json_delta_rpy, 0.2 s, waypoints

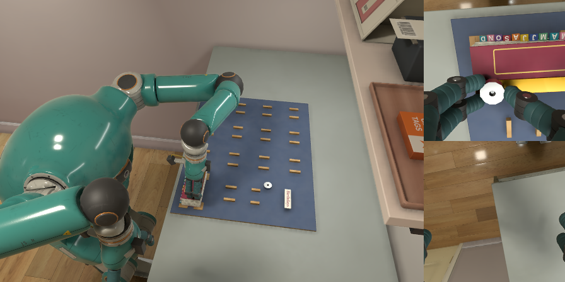R 371 -346 1073, 0 0 -100, 0 100 0, 126, tips 0 -75 146, 12 74 147, -12 74 147. L 390 17 889, 0 0 -100, -1 100 0, 18, tips 0 18 145, 12 -17 147, -12 -17 147. Base. Camera 615 -610 1754, -19 68 -70, 96 27 0

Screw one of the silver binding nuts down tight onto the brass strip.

{"right": {"position": {"x": 0.0, "y": 0.0, "z": 0.1}}, "left": {"rotation": {"roll": 0.0, "pitch": 0.0, "yaw": 11.0}, "grip": 0.18, "thumb": {"thumb_x": 0.0, "thumb_y": 3.0, "thumb_z": 0.0}, "index": {"index_x": 0.0, "index_y": -3.0, "index_z": 0.0}, "middle": {"middle_x": 0.0, "middle_y": -3.0, "middle_z": 0.0}}, "base": {"forward": -0.1, "left": 0.1, "turn_left": 0.0}}
